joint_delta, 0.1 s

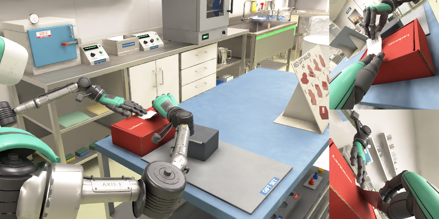R joints 79 28 -69 68 -26 31 68, 687 40 969, 55 63 -55, -9 70 71, 0, tips 15 40 124, 24 53 125, 6 51 123, -10 43 55, -22 41 51. L joints 61 48 -40 82 96 -61 -44, 625 205 888, 15 -24 -96, -51 81 -28, 31, tips 56 -104 75, 27 -143 97, 4 -155 100, -18 -145 97, -40 -122 85. Torso joints 190. Base. Camera -39 -721 1424, 64 66 -39, 70 -71 -3

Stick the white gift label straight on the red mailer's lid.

R500499500498500501500500t499505499i499497500m500497498r500500500l500500500 L502490493498489504508499t500499500i500501500m501502502r500500501l500501500 B500500500
